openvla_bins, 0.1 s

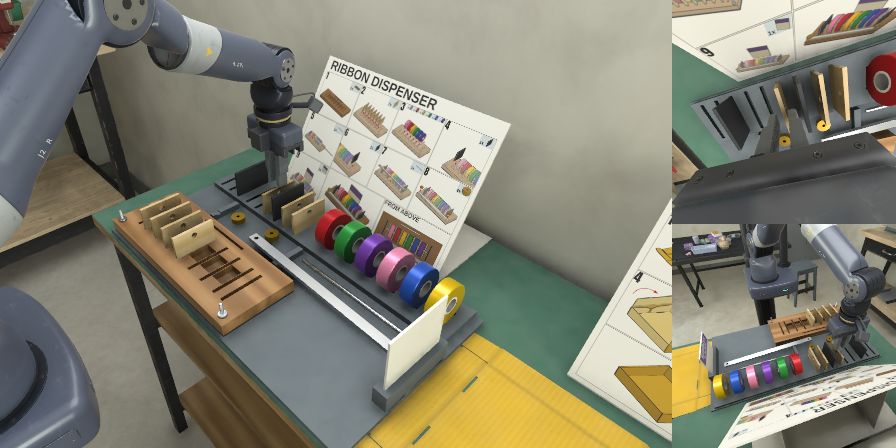R -115 -93 1004, -1 80 61, 69 44 -57, 16. Base. Camera 637, 1 -79 -61

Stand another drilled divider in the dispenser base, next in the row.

128 129 129 128 128 128 36 128 128 128
